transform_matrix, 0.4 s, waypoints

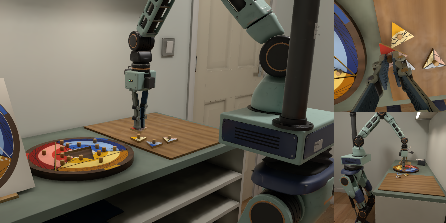R 490 76 88, 1 0 -100, 10 -100 0, 10. Base. Camera -410 918 410, 66 -72 -22, -73 -68 4
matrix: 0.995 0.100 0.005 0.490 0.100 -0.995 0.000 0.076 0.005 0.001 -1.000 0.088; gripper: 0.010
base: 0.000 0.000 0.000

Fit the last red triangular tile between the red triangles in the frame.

matrix: 0.901 0.433 0.007 0.514 0.433 -0.901 0.008 0.232 0.010 -0.004 -1.000 0.088; gripper: 0.007
